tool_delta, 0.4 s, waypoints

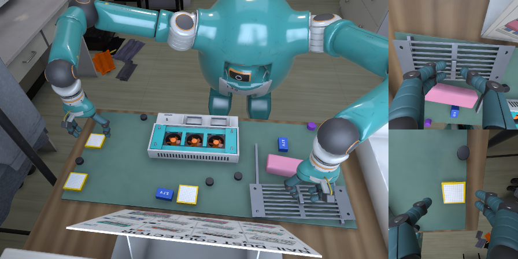R -348 659 562, 1 100 1, -99 1 13, 83, tips 0 -51 145, 12 50 147, -12 50 147. L 263 654 335, 0 100 0, -100 0 5, 26, tips 0 22 145, 12 -21 147, -12 -21 147. Base. Camera 1519, -3 76 65, 100 3 0

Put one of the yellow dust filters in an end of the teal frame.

R500500503500500500489t500503500i500492500m500492500 L500500500500500499501t500500501i500500500m500500500 B500500500
